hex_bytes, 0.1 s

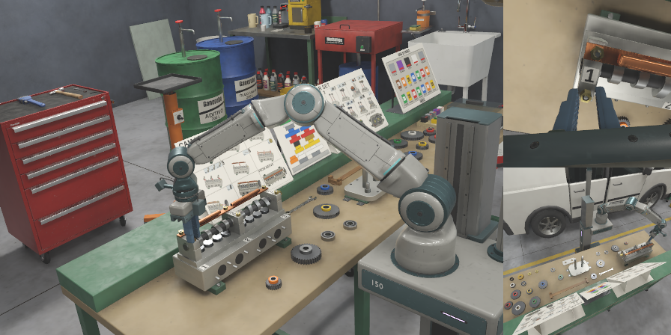R -228 725 1233, 1 100 0, 44 0 90, 20. Base. Camera 906, -4 40 92, 100 9 0

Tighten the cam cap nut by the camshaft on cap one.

800800800800800800D16800800800
